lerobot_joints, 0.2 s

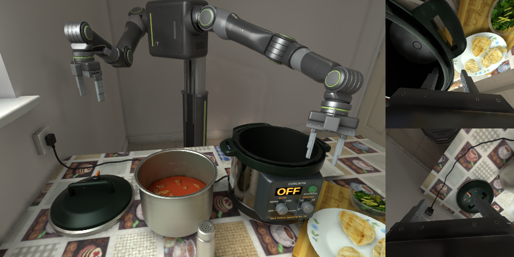R joints 62 -19 57 -3 -115 28, 605 58 1065, 0 0 -100, 0 100 0, 110. L joints 7 72 39 87 -67 -46, 377 794 962, 32 2 -95, -7 100 -1, 51. Torso joints 825. Camera 995 812 1281, -73 -54 -42, -60 80 0
{"right_j1.pos": 61.8, "right_j2.pos": -19.4, "right_j3.pos": 56.6, "right_j4.pos": -3.0, "right_j5.pos": -115.1, "right_j6.pos": 28.0, "right_grip.pos": 100, "left_j1.pos": 6.7, "left_j2.pos": 71.6, "left_j3.pos": 39.4, "left_j4.pos": 87.0, "left_j5.pos": -66.8, "left_j6.pos": -46.4, "left_grip.pos": 46, "t1.pos": 825.2}

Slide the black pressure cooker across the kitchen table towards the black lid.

{"right_j1.pos": 61.7, "right_j2.pos": -19.4, "right_j3.pos": 56.6, "right_j4.pos": -3.0, "right_j5.pos": -115.2, "right_j6.pos": 28.0, "right_grip.pos": 100, "left_j1.pos": 11.6, "left_j2.pos": 68.5, "left_j3.pos": 33.3, "left_j4.pos": 83.1, "left_j5.pos": -66.2, "left_j6.pos": -50.0, "left_grip.pos": 46, "t1.pos": 825.2}
